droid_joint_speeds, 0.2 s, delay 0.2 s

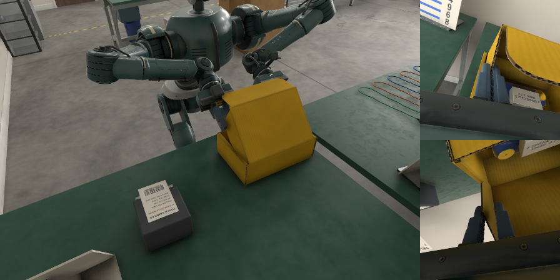R joints 112 44 -112 136 -145 86 109, 481 -157 944, 88 -8 -47, 11 99 5, 18. L joints 114 22 -120 132 25 -92 126, 485 69 945, 96 0 -29, 2 -100 7, 2. Torso joints 265. Base. Camera 1053 -516 1441, -69 35 -64, 49 87 -5

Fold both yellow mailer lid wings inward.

[0.21, 0.16, 0.26, 0.15, 0.64, 0.01, -0.18, 0.78, 0.00, 0.00, 0.00, 0.00, 0.00, 0.00, 0.00, 1.00, 0.000, 0.000, 0.000, 0.00]
